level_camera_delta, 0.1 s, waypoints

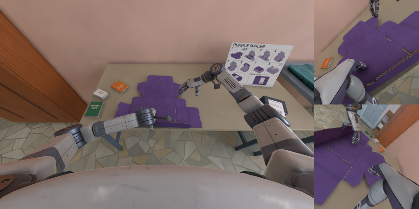R 221 552 493, -9 100 2, -99 -9 6, 96, tips 15 -12 123, 21 106 124, 4 106 125, -13 107 122, -28 104 102. L -31 599 301, -1 100 -10, -6 -10 -99, 96, tips 15 8 123, 21 -104 125, 4 -107 125, -12 -106 121, -28 -103 103. Base. Head 0 54. Camera 1402, 0 81 59, 100 0 0

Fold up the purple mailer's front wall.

R542501507499511503499t500501500m500500500 L499508499495500500500t500500500i500498500m500501501r500500500l500499499 B500500500 E499500
